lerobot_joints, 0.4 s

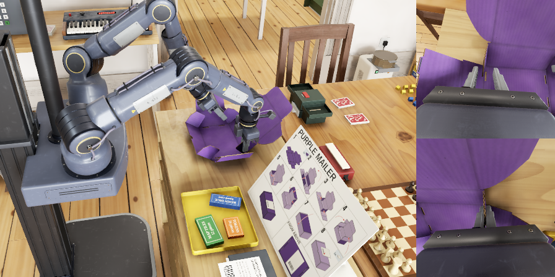R joints -19 73 -12 61 -4 49 10, 603 -27 801, 2 9 -100, 12 -99 -9, 2. L joints -23 60 -33 109 -17 -22 27, 568 179 814, 62 -4 -78, 1 -100 6, 34. Torso joints 536. Base. Camera 189 -1142 1764, 19 76 -62, 98 -21 3
{"right_j1.pos": -18.8, "right_j2.pos": 72.8, "right_j3.pos": -11.9, "right_j4.pos": 60.9, "right_j5.pos": -4.1, "right_j6.pos": 49.1, "right_j7.pos": 10.5, "right_grip.pos": 2, "left_j1.pos": -23.0, "left_j2.pos": 60.0, "left_j3.pos": -33.3, "left_j4.pos": 108.6, "left_j5.pos": -16.9, "left_j6.pos": -22.0, "left_j7.pos": 26.7, "left_grip.pos": 31, "t1.pos": 535.5, "forward.pos": 0.0, "left.pos": 0.0, "turn_left.pos": 0.0}

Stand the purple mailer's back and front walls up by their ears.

{"right_j1.pos": -23.8, "right_j2.pos": 69.7, "right_j3.pos": -16.2, "right_j4.pos": 72.2, "right_j5.pos": -6.0, "right_j6.pos": 34.2, "right_j7.pos": 15.9, "right_grip.pos": 0, "left_j1.pos": -26.7, "left_j2.pos": 64.2, "left_j3.pos": -34.7, "left_j4.pos": 126.2, "left_j5.pos": -3.4, "left_j6.pos": -49.6, "left_j7.pos": 25.8, "left_grip.pos": 31, "t1.pos": 535.4, "forward.pos": 0.1, "left.pos": 0.0, "turn_left.pos": 0.0}
